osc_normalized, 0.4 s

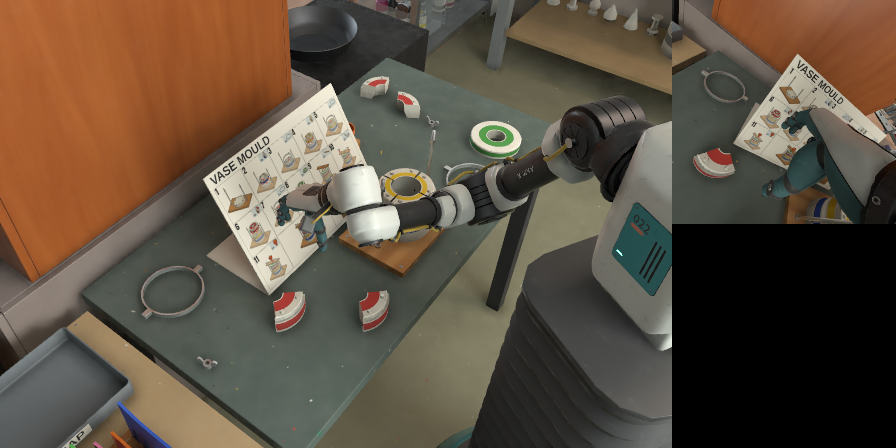R 399 -452 208, 3 -8 -100, 43 -90 9, 88, tips 15 -5 124, 24 98 125, 6 99 125, -10 40 66, -22 39 60. Base. Camera 687 379 1148, -27 -64 -72, -92 39 0

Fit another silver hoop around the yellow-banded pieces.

[-0.037, -0.043, -0.005, 0.007, -0.012, 0.000, -0.83, 0.000, 0.000, 0.000, 0.000, 0.000, 0.000, 0.000, 0.000, 0.000, 0.000, 0.000, 0.000, 0.000, 0.000, 0.000, 0.164, -0.108, 0.071]
